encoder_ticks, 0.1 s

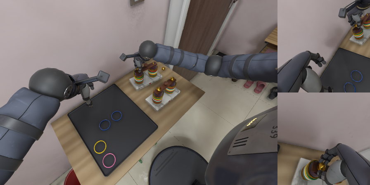R joints 47 15 -49 88 9 -96 67, 622 -111 133, 0 0 -100, 90 -43 1, 16, tips 15 30 124, 24 61 125, 6 61 125, -10 43 56, -22 42 50. L joints 92 59 -93 114 70 -57 36, 540 200 252, 0 0 -100, -90 43 0, 64, tips 15 -7 124, 24 -86 126, 6 -86 126, -10 -40 66, -21 -38 59. Torso joints 751. Base. Camera 209 222 645, 45 -35 -82, -65 -76 -3
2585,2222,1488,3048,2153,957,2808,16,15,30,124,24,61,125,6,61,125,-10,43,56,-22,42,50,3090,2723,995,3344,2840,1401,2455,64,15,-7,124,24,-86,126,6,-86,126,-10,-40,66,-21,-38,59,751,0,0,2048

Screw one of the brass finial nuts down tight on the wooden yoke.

2587,2221,1487,3045,2154,957,2804,1,17,39,122,23,57,124,6,58,124,-11,43,56,-22,42,50,3089,2723,995,3344,2841,1401,2454,64,14,-7,124,23,-86,126,6,-86,126,-10,-40,65,-20,-39,58,751,0,0,2048
